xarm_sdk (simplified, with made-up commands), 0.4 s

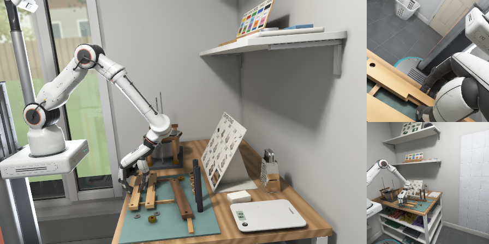R 461 -136 37, 0 0 -100, -100 -2 0, 24, tips 21 42 177, 34 88 178, 9 88 178, -14 57 94, -31 56 85. Base. Camera 656 -1246 554, 3 98 -21, 100 -5 -8
arm.set_servo_cartesian([461.1, -136.2, 36.8, -179.9, 0.2, -88.9])
arm.set_gripper_position(152)
arm.move_thumb(21.5, 42.4, 176.5)
arm.move_index(33.9, 87.9, 177.8)
arm.move_middle(9.0, 88.3, 177.9)
arm.move_ring(-14.1, 57.2, 93.8)
arm.move_little(-30.5, 55.6, 84.7)
base.move(0.0, 0.0, 0.0)

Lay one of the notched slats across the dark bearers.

arm.set_servo_cartesian([461.0, -136.2, 36.9, -179.9, 0.2, -88.9])
arm.set_gripper_position(0)
arm.move_thumb(24.2, 68.7, 167.6)
arm.move_index(31.8, 75.6, 174.0)
arm.move_middle(8.0, 76.8, 172.9)
arm.move_ring(-14.1, 57.2, 89.8)
arm.move_little(-29.5, 55.6, 80.7)
base.move(0.1, 0.1, 0.0)
